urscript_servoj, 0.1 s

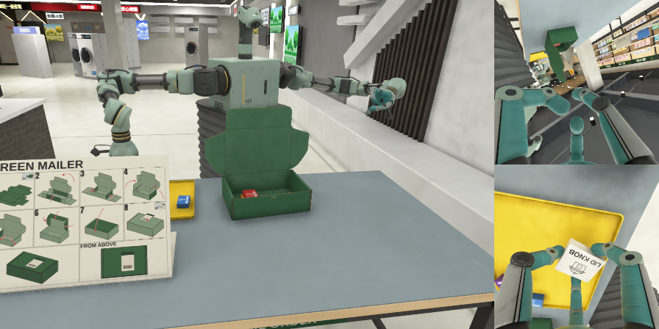R joints 90 130 -105 121 -125 92 15, 94 -582 60, 0 0 -100, -64 77 0, 49, tips 0 -30 146, 30 16 146, -30 16 146. L joints 45 72 -37 86 -57 93 -6, 460 328 274, 14 -96 -24, 97 18 -16, 9, tips 0 0 147, 16 -10 108, -17 -9 108. Torso joints 326. Base. Camera 1152 -873 553, -72 57 -39, 61 79 2
servoj([1.5678, 2.2664, -1.8319, 2.1175, -2.1865, 1.6008, 0.2680]) # right
rq_move(167) # right
set_thumb([0.000, -0.030, 0.146]) # right
set_index([0.030, 0.016, 0.146]) # right
set_middle([-0.030, 0.016, 0.146]) # right
servoj([0.7906, 1.2577, -0.6433, 1.4976, -0.9986, 1.6267, -0.1113]) # left
rq_move(238) # left
set_thumb([0.000, 0.000, 0.147]) # left
set_index([0.016, -0.010, 0.108]) # left
set_middle([-0.017, -0.009, 0.108]) # left
set_torso([0.326])
set_base([0.000, 0.000, 0.0000])

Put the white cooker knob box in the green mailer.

servoj([1.5496, 2.1280, -1.7115, 2.1933, -2.1838, 1.7217, 0.3679]) # right
rq_move(194) # right
set_thumb([0.000, -0.018, 0.142]) # right
set_index([0.012, 0.007, 0.140]) # right
set_middle([-0.012, 0.008, 0.140]) # right
servoj([0.7920, 1.2552, -0.6446, 1.4954, -1.0010, 1.6273, -0.1108]) # left
set_middle([-0.016, -0.010, 0.108]) # left
